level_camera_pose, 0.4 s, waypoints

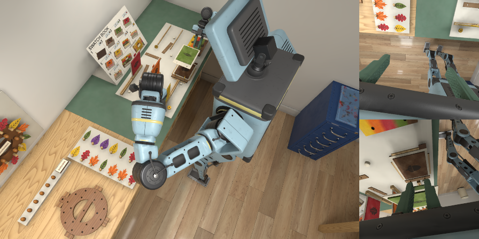R 180 1167 1137, -23 83 -52, 91 -1 -41, 21. L -51 891 486, 0 100 0, 55 0 83, 110. Base. Camera 2120, 5 89 45, 100 -6 0
R545792534477583448591499459021 L487723371500600500555500583110 B500500500

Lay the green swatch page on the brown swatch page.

R544809531477583449591500458000
